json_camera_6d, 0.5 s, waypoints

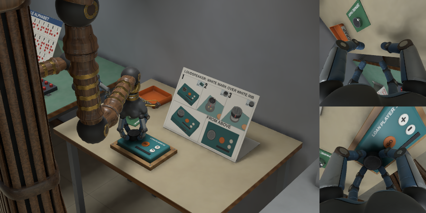R -115 117 2184, 2 86 51, -74 35 -57, 59, tips 0 -40 178, 39 -1 179, 1 39 179, -39 0 179. L -296 -47 2330, 35 53 78, -19 85 -49, 72, tips 0 46 179, 46 0 179, 0 -46 179, -46 0 179. Base. Camera 1286, -2 -86 -51
{"right": {"position": [-0.115, 0.117, 2.184], "rotation": [0.668, 0.368, -0.647, -0.744, 0.351, -0.569], "gripper": 0.059, "thumb": [0.000, -0.040, 0.178], "index": [0.039, -0.001, 0.179], "middle": [0.001, 0.039, 0.179], "ring": [-0.039, 0.000, 0.179]}, "left": {"position": [-0.296, -0.047, 2.330], "rotation": [0.919, -0.023, -0.393, -0.189, 0.850, -0.492], "gripper": 0.072, "thumb": [0.000, 0.046, 0.179], "index": [0.046, 0.000, 0.179], "middle": [0.000, -0.046, 0.179], "ring": [-0.046, 0.000, 0.179]}, "base": [0.000, 0.000, 0.000]}

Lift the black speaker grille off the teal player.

{"right": {"position": [-0.115, 0.117, 2.184], "rotation": [-0.097, 0.508, -0.856, -0.995, -0.031, 0.095], "gripper": 0.067, "thumb": [0.000, -0.043, 0.178], "index": [0.043, 0.000, 0.179], "middle": [0.000, 0.044, 0.179], "ring": [-0.044, 0.000, 0.179]}, "left": {"position": [-0.297, -0.047, 2.331], "rotation": [0.919, -0.023, -0.393, -0.189, 0.850, -0.492], "gripper": 0.073, "thumb": [0.000, 0.046, 0.179], "index": [0.046, 0.000, 0.179], "middle": [0.000, -0.046, 0.179], "ring": [-0.046, 0.000, 0.179]}, "base": [-0.001, 0.000, 0.000]}
